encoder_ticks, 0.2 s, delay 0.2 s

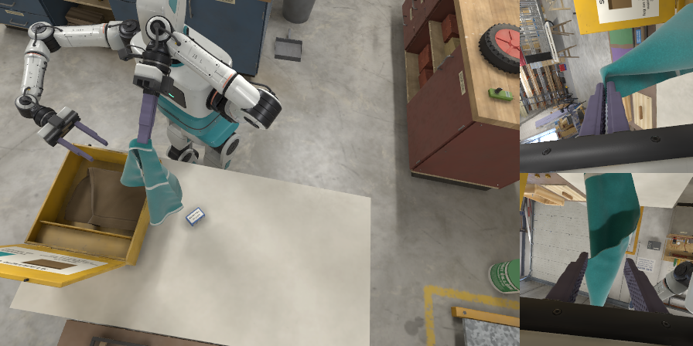R joints 86 51 -88 97 -15 53 -83, 448 -18 356, -14 97 -18, -99 -14 0, 58. L joints 157 35 -91 109 92 -115 -2, 394 225 629, 77 41 -50, -44 -24 -87, 4. Torso joints 397. Base. Camera 586 634 1330, -39 -17 -90, -60 79 11
3026,2629,1047,3148,1878,2652,1104,58,3835,2447,1017,3291,3098,738,2021,4,397,0,0,2048

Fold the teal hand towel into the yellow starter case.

3027,2629,1047,3148,1878,2652,1104,58,3835,2447,1017,3292,3098,738,2020,0,397,0,0,2048
